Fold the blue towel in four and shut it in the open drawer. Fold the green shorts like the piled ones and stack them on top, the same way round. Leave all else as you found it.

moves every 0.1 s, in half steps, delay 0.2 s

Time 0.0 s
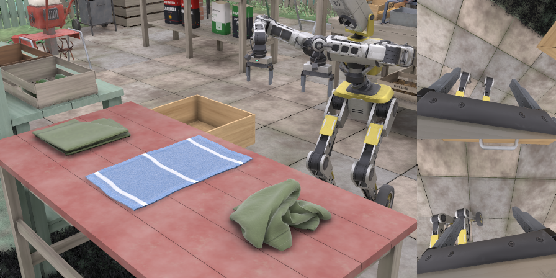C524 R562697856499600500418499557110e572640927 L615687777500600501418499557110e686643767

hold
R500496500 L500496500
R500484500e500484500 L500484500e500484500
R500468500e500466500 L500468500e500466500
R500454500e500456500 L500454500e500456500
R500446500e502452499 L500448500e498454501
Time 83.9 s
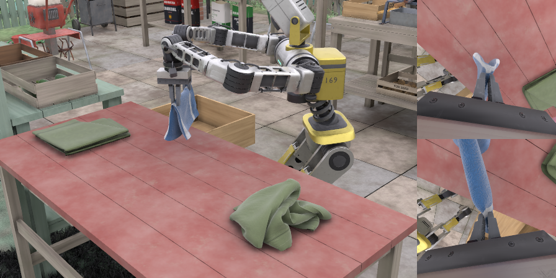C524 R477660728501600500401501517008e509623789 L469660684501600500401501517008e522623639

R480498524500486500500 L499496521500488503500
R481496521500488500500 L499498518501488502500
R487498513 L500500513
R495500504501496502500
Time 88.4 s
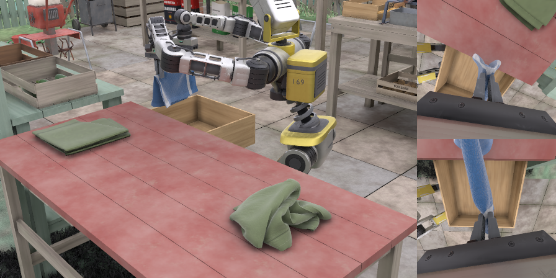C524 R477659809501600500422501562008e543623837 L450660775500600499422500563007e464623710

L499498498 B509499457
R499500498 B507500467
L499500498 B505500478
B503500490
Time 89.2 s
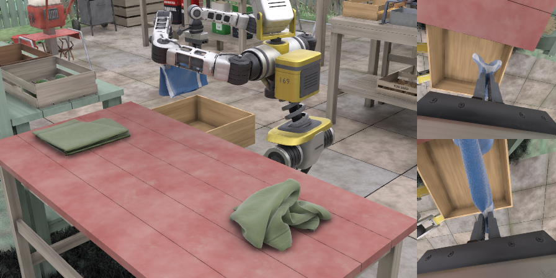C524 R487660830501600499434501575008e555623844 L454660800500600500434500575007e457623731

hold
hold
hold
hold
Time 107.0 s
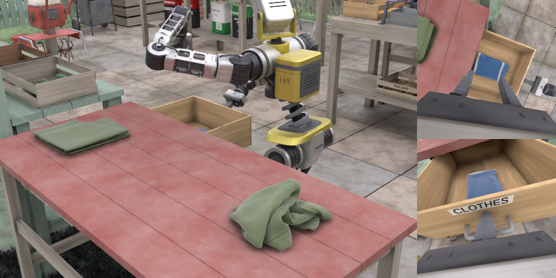C524 R513725825436554445434500576000e617675851 L464650784481597517568500573055e453622711

R465500469
R462500466
R462500466
R460500466
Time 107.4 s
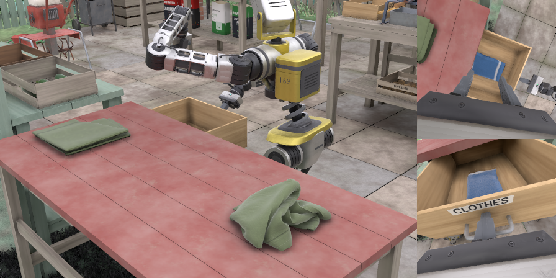C524 R507725820436554445434500576000e611676852 L464650784481597517568500573055e453622711

R460500466
R460500466
R458500464
R458500464
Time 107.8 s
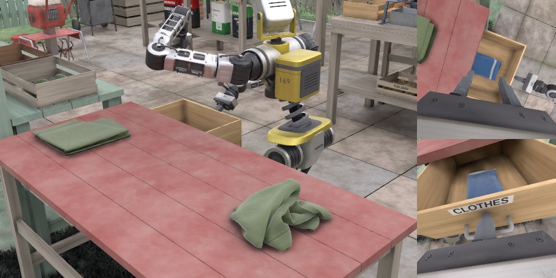C524 R500725814436553445434500575000e605678851 L464650784481597517568500573055e453622711

R458500464e458504495
R457500463
R457500463
R457500463
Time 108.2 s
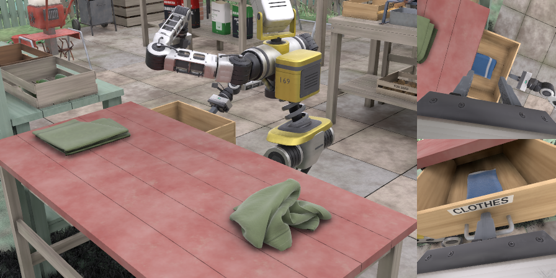C524 R493725808436553445434500575000e597679850 L464650784481597517568500573055e453622711

R458500464
R458500464
R458500464
R458500464
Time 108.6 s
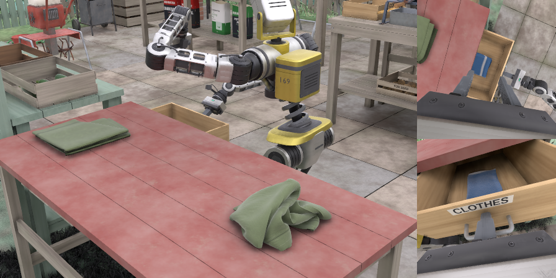C524 R486725802436553445434500575000e589680848 L464650784481597517568500573055e453622711

R458500464
R460500463
R461500465
R462500466e458498483
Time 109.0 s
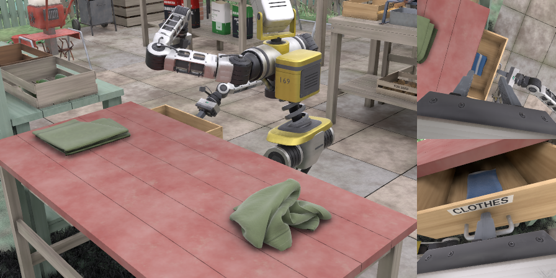C524 R479725796436553445435500576000e582681845 L464650784481597517568500573055e453622711

R462500466
R464500468
R465500469
R465500469
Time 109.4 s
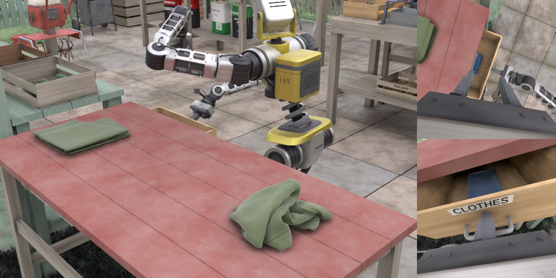C524 R472725790436553445435500576000e574681842 L464650784481597517568500573055e453622711

R466500471
R470500473
R471500474
R471500474
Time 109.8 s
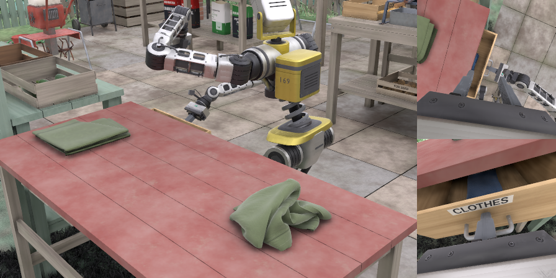C524 R467725786436553445434500576000e569681838 L464650784481597517568500573055e453622711

R474500477
R476500480
R483500485
hold
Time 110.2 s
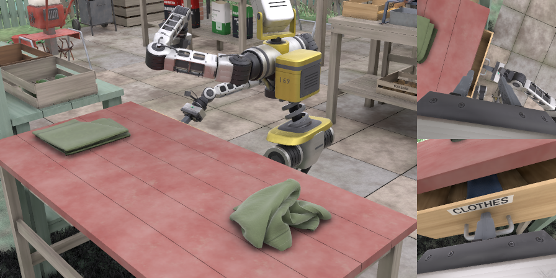C524 R463725782436553445434500575000e565681835 L464650784481597517568500573055e453622711

hold
R491500492
R488500489
R484500487
R482500484
R482500484
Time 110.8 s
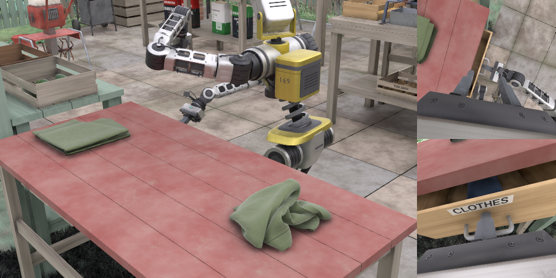C524 R462725781436553445434500576000e564681834 L464650784481597517568500573055e453622711

R483500485
R483500485
R483500485
R483500485
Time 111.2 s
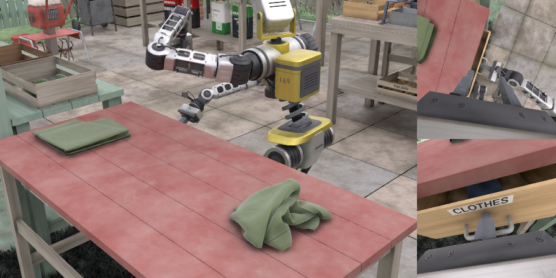C524 R460725780436553445434500575000e562681833 L464650784481597517568500573055e453622711

R483500485
R483500485
R483500485
R482500484
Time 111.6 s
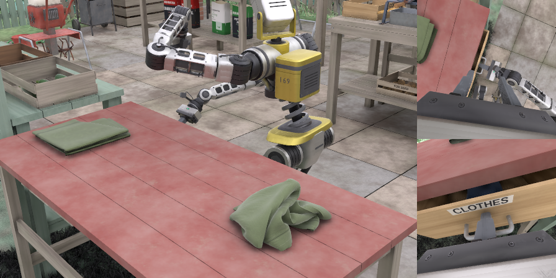C524 R458725778436553445434500575000e560681831 L464650784481597517568500573055e453622711

R482500484
R483500485
R483500485
R483500485
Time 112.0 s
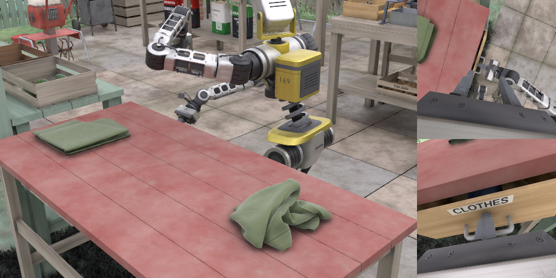C524 R456725776436553445434500575000e558681829 L464650784481597517568500573055e453622711

R483500485
R483500485
R483500485
R483498485
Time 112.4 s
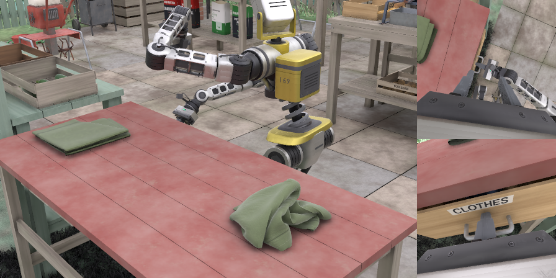C524 R454725775436553445434500575000e556681827 L464650784481597517568500573055e453622711

R483498485
R482498484
R482498484498502501500
R482498484
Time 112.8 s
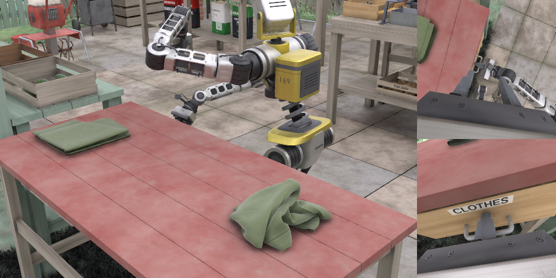C524 R453725773436553445434500575000e555681825 L464650784481597517568500573055e453622711

R478498479
R499502498500500500500
R499500498
hold
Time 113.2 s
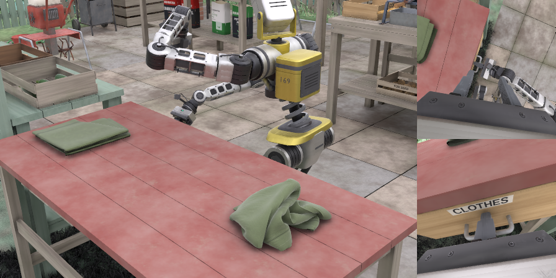C524 R453725773436554445435500576000e555681825 L464650784481597517568500573055e453622711

hold
R499500498 L501500502
hold
R501498502498500501510 L500500500
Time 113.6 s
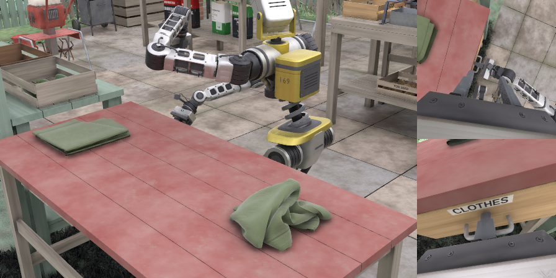C524 R453725773436554445435500576000e555681825 L464650784481597517568500573055e453622711

R514494511498500501506
R527492524500500500508 L499500498
R534492532502500499500
R536490532502500499505
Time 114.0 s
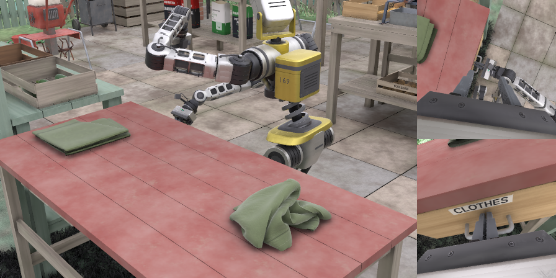C524 R455724775436553444435500576002e558681829 L464650784481597517568500573055e453622711

R536488532502500499500
R535486531500500497503
R534484529502506496500
R532482530504510492504e524474540
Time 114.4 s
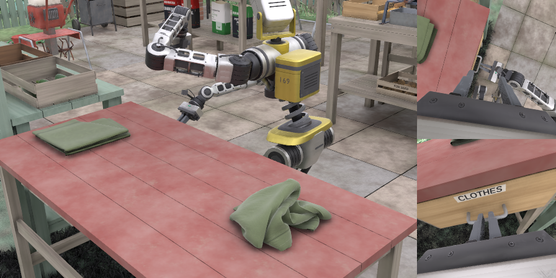C524 R463722782436554445435500576013e566680837 L464650784481597517568500573055e453622711

R533478528504514489500
R531476526506516488503
R531472526506516488500
R531468526506518488504
